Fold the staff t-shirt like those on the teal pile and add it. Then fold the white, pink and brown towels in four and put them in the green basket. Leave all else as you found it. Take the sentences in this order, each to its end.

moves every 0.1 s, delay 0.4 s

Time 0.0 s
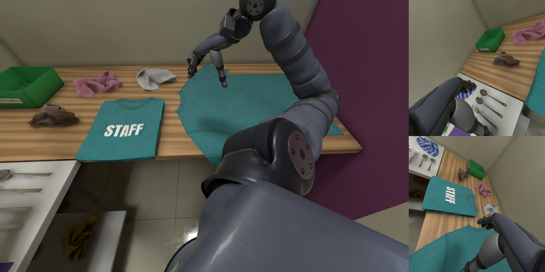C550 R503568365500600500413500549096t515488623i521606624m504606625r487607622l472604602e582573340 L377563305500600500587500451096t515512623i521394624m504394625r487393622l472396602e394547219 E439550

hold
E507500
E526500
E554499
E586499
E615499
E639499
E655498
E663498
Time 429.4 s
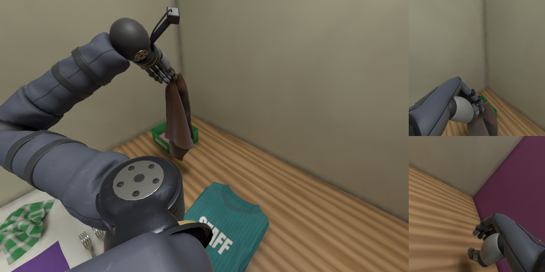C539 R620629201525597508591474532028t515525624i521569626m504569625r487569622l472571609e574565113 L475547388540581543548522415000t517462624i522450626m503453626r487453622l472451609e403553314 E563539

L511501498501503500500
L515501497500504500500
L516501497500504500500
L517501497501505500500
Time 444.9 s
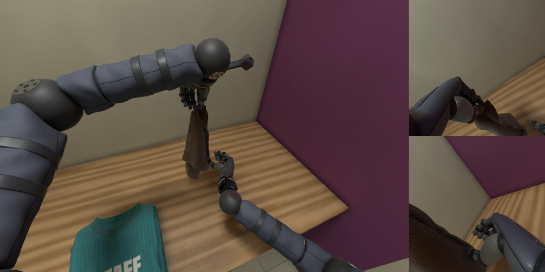C542 R511632366437524574577501564028t515525624i521569626m504569625r487569622l472571609e584629265 L496570369495599513536514408000t518460624i522449626m503453626r487453622l472451609e431540316 E500541

hold
hold
R500498501
R500495501
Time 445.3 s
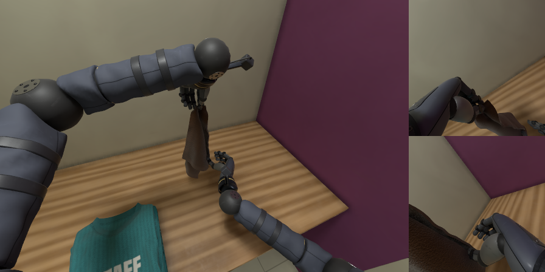C542 R511632366437524574577501564028t515525624i521569626m504569625r487569622l472571609e584629265 L496570369495599513536514408000t518460624i522449626m503453626r487453622l472451609e431540316 E500541

R500493501
R500493501500500499500
R499494501
R499495501
R499497501
R500499502e501498504
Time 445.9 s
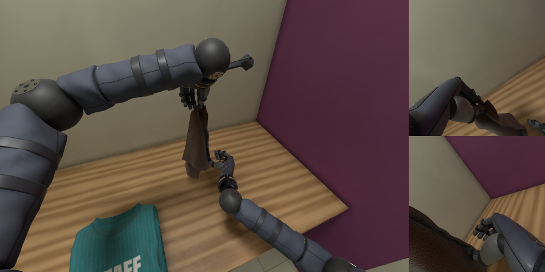C542 R511630366437524574577501564028t515525624i521569626m504569625r487569622l472571609e584629266 L496570369495599513536514408000t518460624i522449626m503453626r487453622l472451609e431540316 E500541

R500502502e501498503
R500505502e500500501
R499506501e498501499
R499507501e498501499
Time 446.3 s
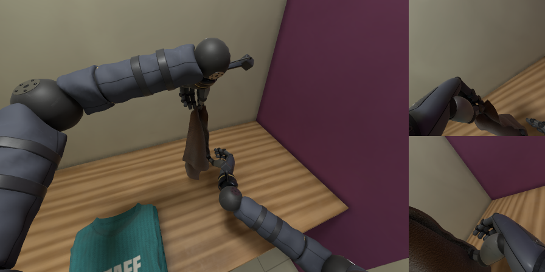C542 R510628367438525574577500564028t515525624i521569626m504568625r487569622l472571609e584629268 L496570369495599513536514408000t518460624i522449626m503453626r487453622l472451609e431540316 E500541

R500507501e499501499
R500507501e499501499
Re499500500
R500502500
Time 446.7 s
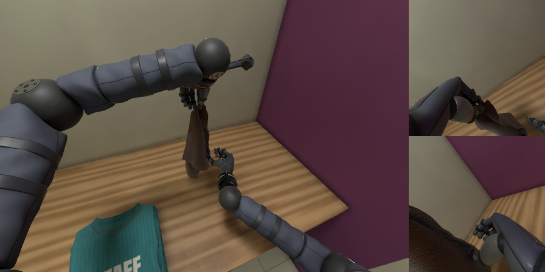C542 R510629367438525574577500564028t515525624i521569626m504568625r487569622l472571609e583629268 L496570369495599513536514408000t518460624i522449626m503453626r487453622l472451609e431540316 E500541

hold
hold
hold
R500498501
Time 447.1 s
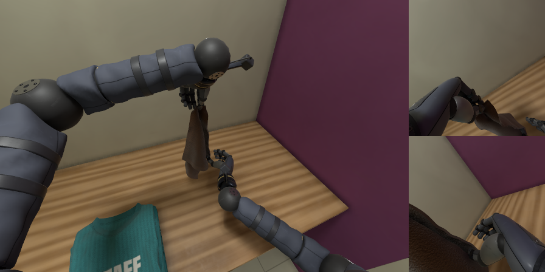C542 R510632368438525574577500564028t515525624i521569626m504568625r487569622l472571609e583629267 L496570369495599513536514408000t518460624i522449626m503453626r487453622l472451609e431540316 E500541

R500495502
R500494502
R501495502
R501497503
R500499503
R500502503
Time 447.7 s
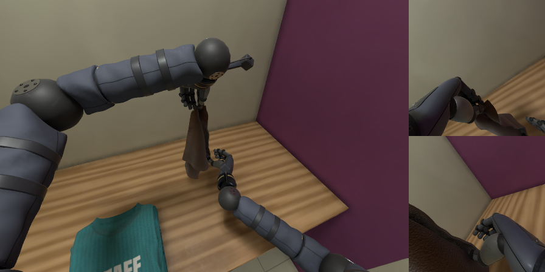C542 R510630368438525574577500564028t515525624i521569626m504569625r487569622l472571609e583629268 L496570369495599513536514408000t518460624i522449626m503453626r487453622l472451609e431540316 E500541

R500505503
R500506503
R500506502
R500504500
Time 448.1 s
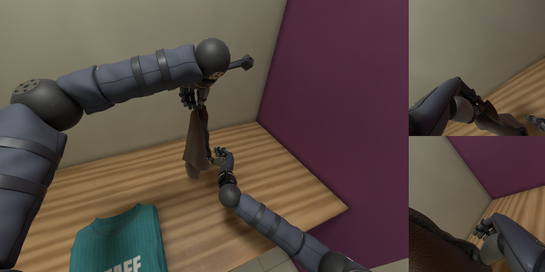C542 R510629370438525574577500564028t515525624i521569626m504568625r487569622l472571609e583628269 L496570369495599513536514408000t518460624i522449626m503453626r487453622l472451609e431540316 E500541

hold
hold
R500501500
hold
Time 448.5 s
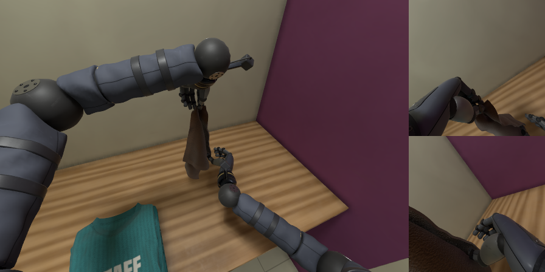C542 R510631371438525574577500564028t515525624i521569626m504569625r487569622l472571609e582629269 L496570369495599513536514408000t518460624i522449626m503453626r487453622l472451609e431540316 E500541

hold
hold
hold
Ri500498500m500499500r500498500l500499500
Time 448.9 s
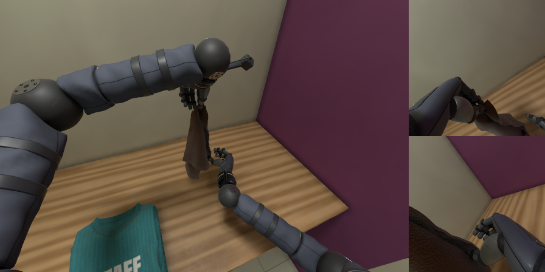C542 R510632371438525574577500564028t515525624i521569626m504569625r487569622l472571609e582629269 L496570369495599513536514408000t518460624i522449626m503453626r487453622l472451609e431540316 E500541

Rt500505500i500493500m500495500r500494500l500495500
hold
Ri500493499m500495500r500494500l500495500
Rt500504500i500493499m500495500r500494500l500495500
Ri500494500m500495500r500494500l500495500
Rt500504500m500495500r500494500l500495500
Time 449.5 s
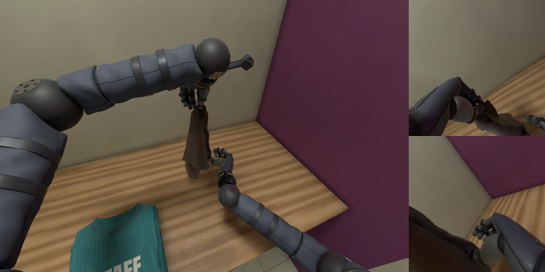C542 R510632371438525574577500564020t515528624i521563626m504565625r487564622l472567609e582629269 L496570369495599513536514408000t518460624i522449626m503453626r487453622l472451609e431540316 E500541

Rt500504500i500495500m500495500r500494500l500494500
Rt500504500i500494500m500495500r500494500l500494500
Rt500504500i500494500m500495500r500494499l501494500
Rt500504500i500494499m500495500r500494499l501494500
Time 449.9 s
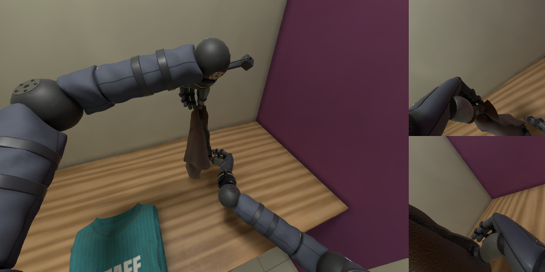C542 R510632371438525574577500564010t515532624i521556626m504559625r487557622l472561609e582629269 L496570369495599513536514408000t518460624i522449626m503453626r487453622l472451609e431540316 E500541

Rt500505500i500494498m500494500l500494500
Rt500506500m500494500r500497500l500495500
hold
Rt501519493i499489496m501495497
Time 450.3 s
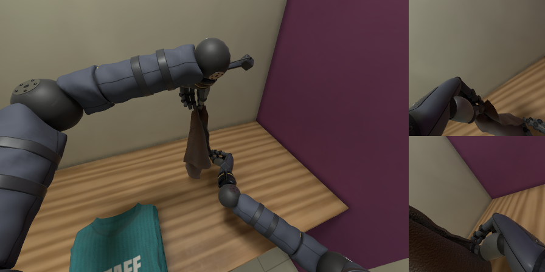C542 R510632371438525574577500564002t515536625i521552626m504554626r487551622l472555609e582629269 L496570369495599513536514408000t518460624i522449626m503453626r487453622l472451609e431540316 E500541

Rt504534484i497480491m501490494
Rt505543475i496475487m502487492
Rt505541477
Rm503491495
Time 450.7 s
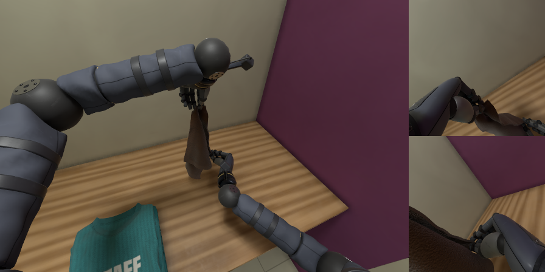C542 R510632371438525574577500564000t515537626i522551626m504550627r487547621l472549610e582629269 L496570369495599513536514408000t518460624i522449626m503453626r487453622l472451609e431540316 E500541

hold
Rt505539477m502492495
hold
hold
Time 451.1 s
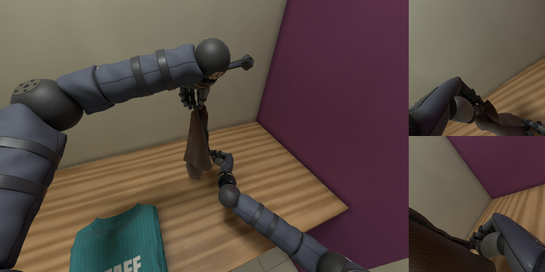C542 R510632371438525574577500564000t516542624i522550625m503545624r487547621l472549609e582629269 L496570369495599513536514408000t518460624i522449626m503453626r487453622l472451609e431540316 E500541

Rm501491495
hold
hold
hold
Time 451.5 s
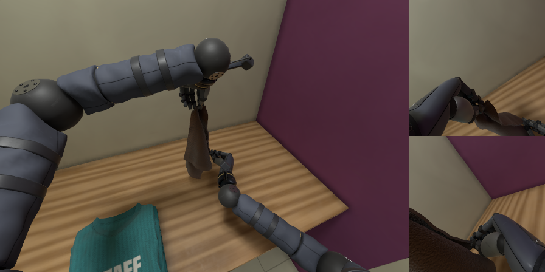C542 R510632371438525574577500564000t516542624i522550626m505546624r487547621l472549609e582629269 L496570369495599513536514408000t518460624i522449626m503453626r487453622l472451609e431540316 E500541

hold
hold
hold
hold
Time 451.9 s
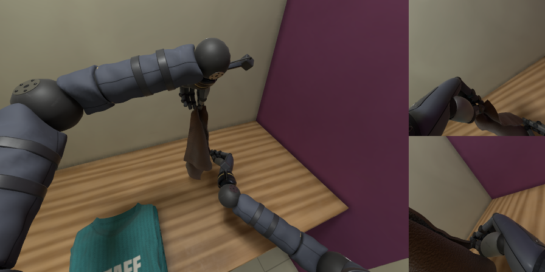C542 R510632371438525574577500564000t516543624i522550626m503544624r487547621l472549609e582629269 L496570369495599513536514408000t518460624i522449626m503453626r487453622l472451609e431540316 E500541

hold
hold
hold
hold
R502499499500499499500 L498500499500501499500
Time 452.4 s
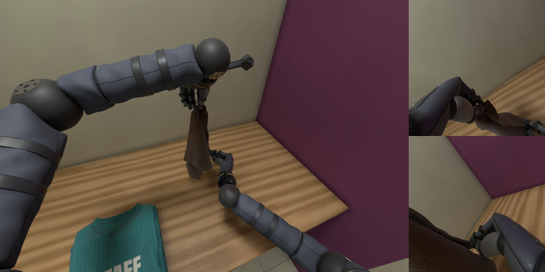C542 R510632371438525574577500564000t516543624i522550626m503544624r487547621l472549609e582629269 L496570369495599513536514408000t518460624i522449626m503453626r487453622l472451609e431540316 E500541

R505497497499499497500 L496500498500501498500
R507495496499498496500 L495501497500502497500
R507495496498498495500 L495500496500503496500
R508495496498498495500e515492504 L495500496500503496500
R509494496498498495500 L494500496500503496500
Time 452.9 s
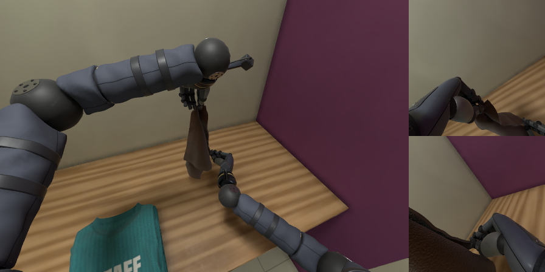C542 R511631370437525574576499565000t516543624i522550626m503544624r487547621l472549609e583628269 L496570368496599513536514408000t518460624i522449626m503453626r487453622l472451609e430541316 E500541

R510493495498497494500 L494501496500503496500
R510493494497497493500 L495500496500504495500
R510492494497497493500 L495501495500504495500
R510492494497497493500 L494501495500504495500
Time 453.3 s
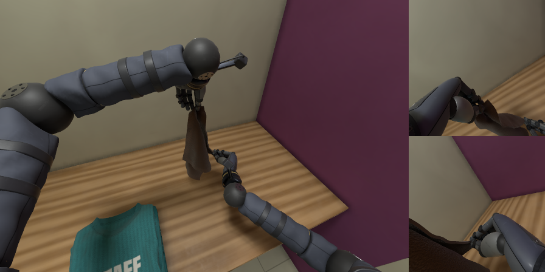C542 R515629369437532571574496567000t516543624i522550626m503544624r487547621l472549609e590625270 L494570367502599513533512406000t518460624i522449626m503453626r487453622l472451609e424542315 E500541

R511491494497496493500t505537478 L493501495500504494500
R511490494497496492500 L493501495500505494500
R512490493497496492500 L494503495500505494500
R512490493497496492500 L494504494500505494500
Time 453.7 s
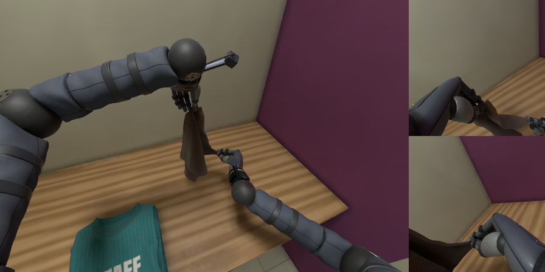C542 R519626366438541567570492570000t516543624i522551626m503544624r487547621l472549609e596621271 L492571365509599513529510405000t518460624i522449626m503453626r487453622l472451609e418545313 E500541

R512488493497496491500e518481506 L494505493500505493500e480508491
R512487493496496491500 L494506493500505493500
R511487492496496491500 L495507494500505493500
R511487492496496491500 L496508494500505493500
